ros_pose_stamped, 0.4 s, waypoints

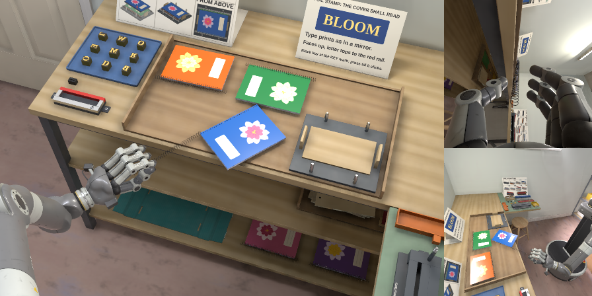R 740 153 9, 78 -62 6, -4 5 100, 41, tips 0 -33 176, 30 31 178, 0 31 178, -30 32 178. Base. Camera -32 -344 1303, 56 19 -81, 32 -95 -1
pose: {position: {x: 0.7401, y: 0.1529, z: 0.0090}, orientation: {x: 0.616, y: 0.301, z: 0.313, w: 0.657}}
gripper: {position: 0.0413}
thumb: {thumb_x: 0.0000, thumb_y: -0.0334, thumb_z: 0.1760}
index: {index_x: 0.0303, index_y: 0.0313, index_z: 0.1780}
middle: {middle_x: 0.0000, middle_y: 0.0312, middle_z: 0.1777}
ring: {ring_x: -0.0303, ring_y: 0.0315, ring_z: 0.1783}
base: {forward: 0.0000, left: 0.0000, turn_left: 0.000}

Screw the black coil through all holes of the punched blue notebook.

pose: {position: {x: 0.7402, y: 0.1533, z: 0.0070}, orientation: {x: 0.449, y: 0.515, z: 0.035, w: 0.729}}
gripper: {position: 0.0420}
thumb: {thumb_x: 0.0000, thumb_y: -0.0342, thumb_z: 0.1758}
index: {index_x: 0.0303, index_y: 0.0310, index_z: 0.1782}
middle: {middle_x: 0.0000, middle_y: 0.0313, middle_z: 0.1777}
ring: {ring_x: -0.0303, ring_y: 0.0311, ring_z: 0.1782}
base: {forward: -0.0001, left: 0.0000, turn_left: 0.000}
